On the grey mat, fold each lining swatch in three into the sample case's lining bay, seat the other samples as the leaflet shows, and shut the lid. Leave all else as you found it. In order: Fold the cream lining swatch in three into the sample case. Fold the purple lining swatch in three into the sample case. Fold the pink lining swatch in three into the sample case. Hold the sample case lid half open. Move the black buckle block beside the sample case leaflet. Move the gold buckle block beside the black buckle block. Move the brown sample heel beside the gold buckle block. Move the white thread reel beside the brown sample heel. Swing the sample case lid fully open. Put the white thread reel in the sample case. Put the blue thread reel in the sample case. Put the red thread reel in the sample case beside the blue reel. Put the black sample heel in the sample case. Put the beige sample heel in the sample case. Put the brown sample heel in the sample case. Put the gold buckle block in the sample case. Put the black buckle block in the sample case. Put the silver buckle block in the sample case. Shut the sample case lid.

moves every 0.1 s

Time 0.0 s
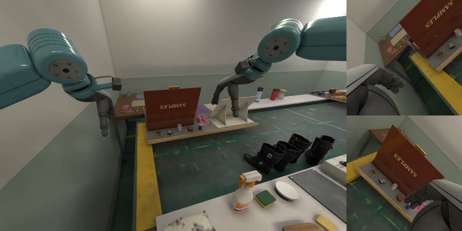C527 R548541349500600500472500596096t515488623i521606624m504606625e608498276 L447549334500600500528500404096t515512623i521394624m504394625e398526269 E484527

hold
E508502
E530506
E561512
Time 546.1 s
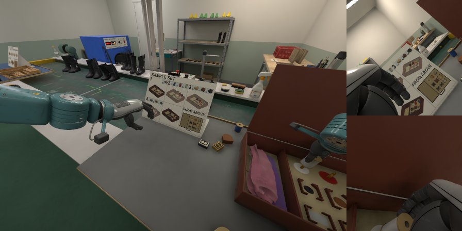C537 R631597313505600499592495538026t515528623i522568625m504570625e636543237 L474571335528591531438542434041t515481624i521425625m504425625e389508270 E500537

R500505500
R500505500
R500506500
R500506500
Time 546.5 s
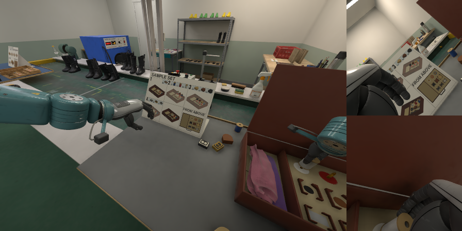C537 R631599313505600499592495538026t515528623i522568625m504570625e636544238 L474571335528591531438542434041t515481624i521425625m504425625e389508270 E500537

R500506500
R500506500
R500505500
R500505500
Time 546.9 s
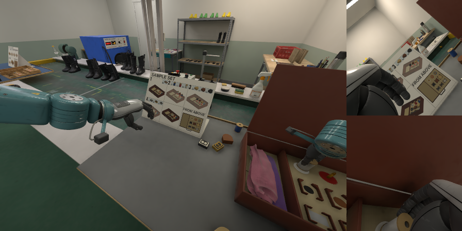C537 R631602313505600499592495538026t515528624i522568625m504570625e636544238 L474571335528591531438542434041t515481624i521425625m504425625e389508270 E500537

R500506500
R501505500
R501503500
R500503499
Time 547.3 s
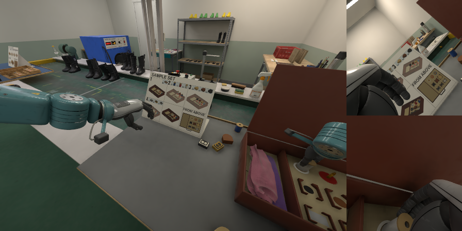C537 R631603313505600500592495538025t515528623i522567625m504569625e636545238 L474571335528591531438542434041t515481624i521425625m504425625e389508270 E500537

R500500500
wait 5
Rt500513497i499494499
Rt500506498i499497499m500497499
Rt500499500i500499500m500499500
Ri500501500m500501500
Rt500499500i500502500m500502500
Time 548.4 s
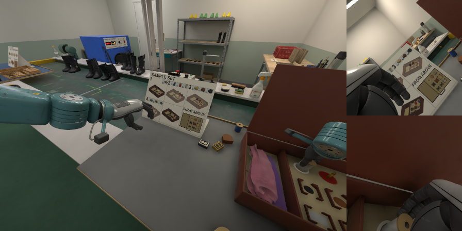C537 R631603313505600499592495538028t515525624i521568625m504570625e636544238 L474571335528591531438542434041t515481624i521425625m504425625e389508270 E500537

Rt500499500i500503500m500503500
Rt500498500i500503500m500503500
hold
Ri501500500m500499500
Rt500494500i500504500m500503500
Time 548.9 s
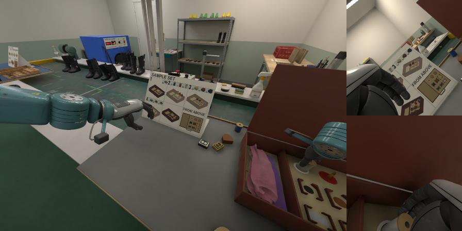C537 R631603313505600499592495538033t515524624i522571625m504573625e636544238 L474571335528591531438542434041t515481624i521425625m504425625e389508270 E500537

hold
Ri499504500
hold
R500497500t500498500
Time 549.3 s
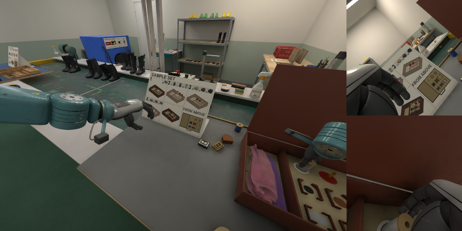C537 R631603313505600499592495538042t515518624i521576625m504576625e636544238 L474571335528591531438542434041t515481624i521425625m504425625e389508270 E500537

R500492499t500499500
R500488499t500499500
R500487500t500500501
R500486501
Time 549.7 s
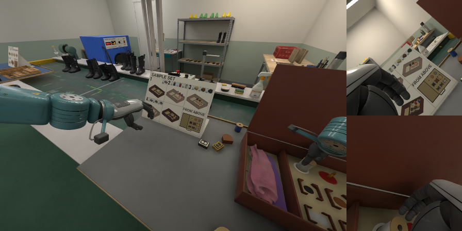C537 R631598313505600500592495538043t515517624i521576625m504576625e636544237 L474571335528591531438542434041t515481624i521425625m504425625e389508270 E500537

R500486500
R500486500
R499485500
R499486500
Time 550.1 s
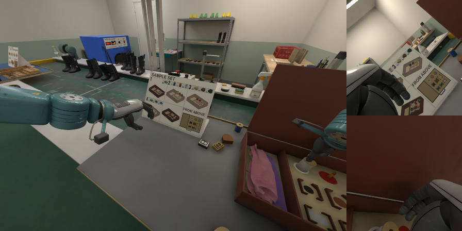C537 R631592313505600500592495538043t515518625i521576625m504576625e636543237 L474571335528591531438542434041t515481624i521425625m504425625e389508270 E500537

R499486500
R499490499
hold
hold
R500499500
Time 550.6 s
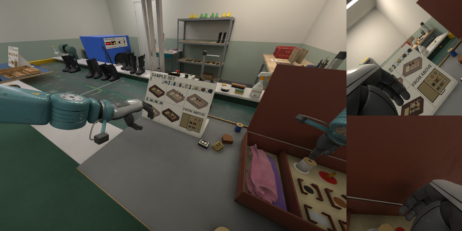C537 R631589313505600499592495538043t515518625i521576625m504576625e636542237 L474571335528591531438542434041t515481624i521425625m504425625e389508270 E500537

R500495500
R499492501
R497491501500498499500
R494492500500496499500
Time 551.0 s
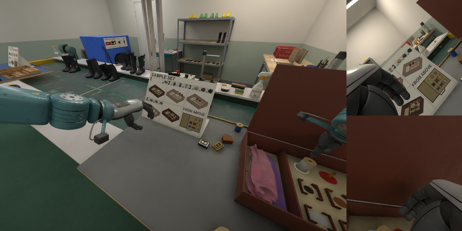C537 R630586313506600500592495539043t515518625i521576625m504576625e636542237 L474571335528591531438542434041t515481624i521425625m504425625e389508270 E500537

R489493500500494500500
R483493502501493500500
R476494504501493500500
R472494505501493500500
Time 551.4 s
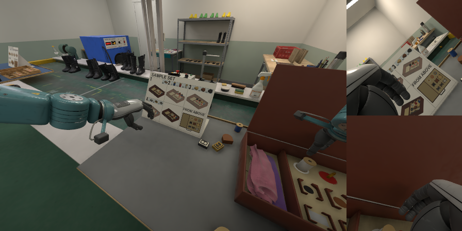C537 R623583314506600501588494548043t515518625i521576625m504576625e636542239 L474571335528591531438542434041t515481624i521425625m504425625e389508270 E500537

R469495506501493500500
R467496508501493500500
R466497510501492500500
R467498512500492500500t500499500i500501500
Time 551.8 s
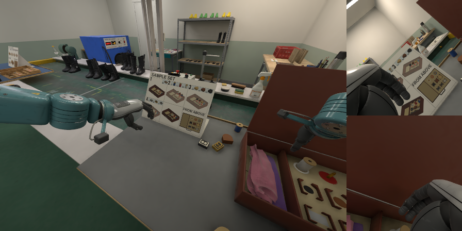C537 R609581317506600504582493557043t515518625i521576625m504576625e634543247 L474571335528591531438542434041t515481624i521425625m504425625e389508270 E500537

R467499515500491500500e490501529
R467501518500491499500m500501500e489500530
R464502521500490499500
R461502525500490499500t500499500i500501500
